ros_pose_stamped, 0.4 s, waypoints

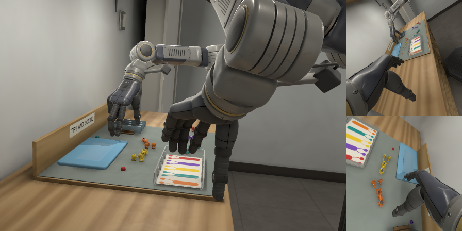R 584 -100 66, -5 -9 -99, 34 93 -10, 96, tips 15 -12 123, 24 106 124, 6 106 126, -10 40 66, -21 39 60. L 349 393 146, 8 -18 -98, -40 89 -20, 96, tips 15 12 123, 21 -106 124, 4 -106 125, -13 -107 122, -28 -104 102. Base. Camera 352 852 313, 10 -97 -21, -99 -11 8
right_pose: {position: {x: 0.5842, y: -0.0999, z: 0.0658}, orientation: {x: -0.176, y: -0.983, z: 0.049, w: 0.015}}
right_gripper: {position: 0.0960}
right_thumb: {thumb_x: 0.0151, thumb_y: -0.0123, thumb_z: 0.1228}
right_index: {index_x: 0.0236, index_y: 0.1058, index_z: 0.1243}
right_middle: {middle_x: 0.0058, middle_y: 0.1065, middle_z: 0.1256}
right_ring: {ring_x: -0.0096, ring_y: 0.0402, ring_z: 0.0659}
right_little: {little_x: -0.0213, little_y: 0.0392, little_z: 0.0599}
left_pose: {position: {x: 0.3493, y: 0.3930, z: 0.1455}, orientation: {x: -0.208, y: 0.973, z: -0.099, w: 0.021}}
left_gripper: {position: 0.0960}
left_thumb: {thumb_x: 0.0151, thumb_y: 0.0120, thumb_z: 0.1231}
left_index: {index_x: 0.0211, index_y: -0.1057, index_z: 0.1242}
left_middle: {middle_x: 0.0040, middle_y: -0.1062, middle_z: 0.1253}
left_ring: {ring_x: -0.0125, ring_y: -0.1069, ring_z: 0.1215}
left_little: {little_x: -0.0281, little_y: -0.1044, little_z: 0.1022}
base: {forward: 0.0000, left: 0.0000, turn_left: 0.000}

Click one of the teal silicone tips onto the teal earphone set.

right_pose: {position: {x: 0.6219, y: -0.1111, z: 0.0576}, orientation: {x: -0.372, y: -0.926, z: 0.068, w: 0.001}}
right_thumb: {thumb_x: 0.0151, thumb_y: -0.0124, thumb_z: 0.1227}
right_index: {index_x: 0.0236, index_y: 0.1058, index_z: 0.1245}
right_middle: {middle_x: 0.0058, middle_y: 0.1067, middle_z: 0.1255}
right_ring: {ring_x: -0.0097, ring_y: 0.0402, ring_z: 0.0658}
right_little: {little_x: -0.0207, little_y: 0.0397, little_z: 0.0599}
left_pose: {position: {x: 0.3493, y: 0.3932, z: 0.1453}, orientation: {x: -0.208, y: 0.973, z: -0.098, w: 0.021}}
base: {forward: -0.0001, left: 0.0000, turn_left: 0.000}
